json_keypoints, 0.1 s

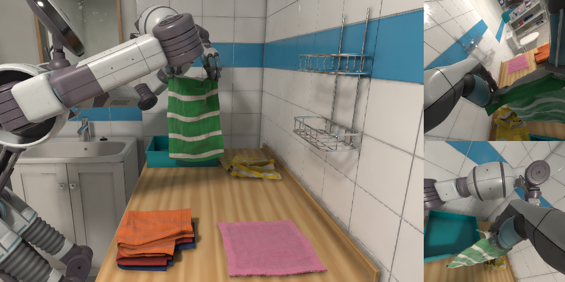R 554 273 481, 20 9 -98, 66 72 20, 1, tips 21 42 154, 33 62 155, 6 66 156. L 734 254 464, 14 -15 -98, -25 95 -18, 3, tips 21 -46 153, 29 -72 153, 6 -67 156. Base. Camera 414 -1132 543, 22 94 -26, 97 -22 1
{"right": {"points": [530.0, 262.3, 597.8, 547.3, 264.9, 478.6, 561.4, 280.2, 482.9], "thumb": [20.8, 42.4, 153.8], "index": [33.0, 62.4, 154.9], "middle": [6.3, 65.9, 155.6]}, "left": {"points": [717.3, 271.8, 581.6, 731.2, 264.3, 462.1, 736.8, 242.9, 466.3], "thumb": [21.1, -46.2, 153.5], "index": [29.3, -71.8, 153.0], "middle": [6.4, -66.5, 155.8]}, "base": [0.0, 0.0, 0.000]}

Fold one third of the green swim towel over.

{"right": {"points": [530.2, 262.9, 588.9, 546.0, 266.8, 469.6, 559.4, 281.1, 473.5], "thumb": [24.7, 72.2, 142.3], "index": [28.3, 43.7, 146.3], "middle": [6.9, 55.3, 149.8]}, "left": {"points": [718.3, 272.7, 570.0, 730.3, 264.4, 450.5, 735.3, 245.3, 454.0], "thumb": [24.5, -73.3, 142.9], "index": [28.9, -60.4, 149.4], "middle": [6.9, -54.6, 149.9]}, "base": [-0.2, 0.0, 0.000]}
